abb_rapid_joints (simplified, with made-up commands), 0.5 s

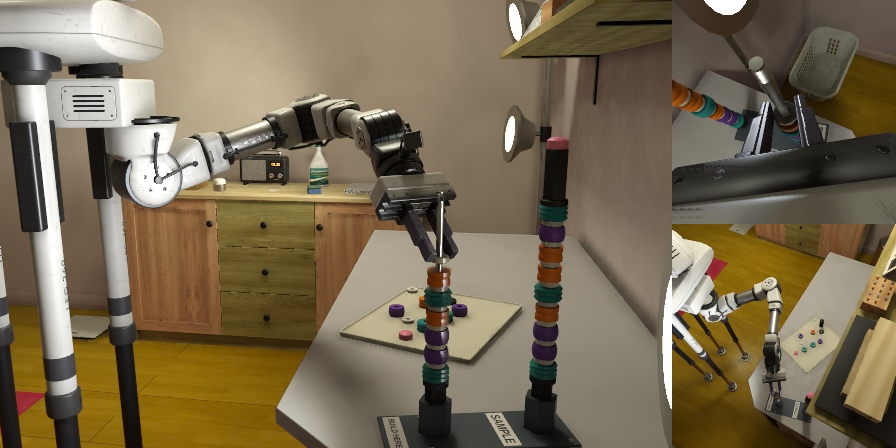R joints -36 105 87 112 88 41 -17, 729 -319 279, 31 -68 -67, -91 -42 1, 25. Torso joints 671. Base. Camera 583 -1172 499, 0 98 -21, 100 -1 -1
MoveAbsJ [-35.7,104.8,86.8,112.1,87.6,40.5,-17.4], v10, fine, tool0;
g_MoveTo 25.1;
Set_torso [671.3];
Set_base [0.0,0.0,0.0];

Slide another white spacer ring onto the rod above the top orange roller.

MoveAbsJ [-35.7,104.3,87.9,112.7,89.1,39.7,-18.3], v30, fine, tool0;
g_MoveTo 43.2;
Set_base [0.0,0.1,0.0];
